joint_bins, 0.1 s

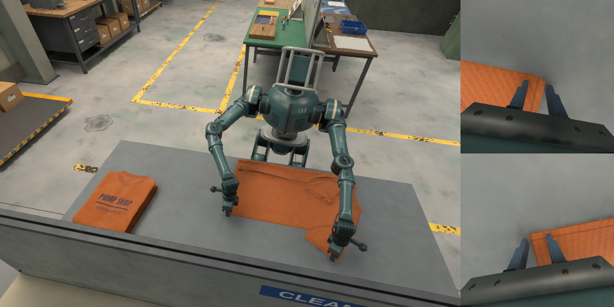R joints 84 25 -100 62 -89 76 -59, 581 -183 814, 0 0 -100, -99 -11 0, 36. L joints 80 14 -92 14 -95 77 -116, 657 334 815, 6 12 -99, 90 -44 0, 36. Torso joints 352. Base. Camera 1262 -5 1906, -69 -19 -70, -29 96 3

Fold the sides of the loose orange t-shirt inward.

128 128 128 128 128 128 128 82 127 125 128 122 128 127 125 83 128 128 128 128
